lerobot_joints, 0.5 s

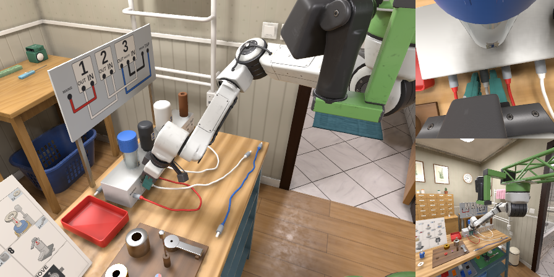R joints 35 85 -125 106 43 -56 94, 900 75 46, 43 0 -90, 0 -100 0, 20. Torso joints 455. Base. Camera 466 644 712, 30 -75 -58, -93 -37 0
{"j1.pos": 35.3, "j2.pos": 85.0, "j3.pos": -125.1, "j4.pos": 106.0, "j5.pos": 42.8, "j6.pos": -56.2, "j7.pos": 93.9, "grip.pos": 21, "t1.pos": 454.9, "forward.pos": 0.0, "left.pos": 0.0, "turn_left.pos": 0.0}

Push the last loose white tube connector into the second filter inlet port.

{"j1.pos": 35.8, "j2.pos": 85.5, "j3.pos": -124.6, "j4.pos": 107.3, "j5.pos": 43.1, "j6.pos": -57.2, "j7.pos": 94.4, "grip.pos": 40, "t1.pos": 455.0, "forward.pos": 0.0, "left.pos": 0.0, "turn_left.pos": 0.0}
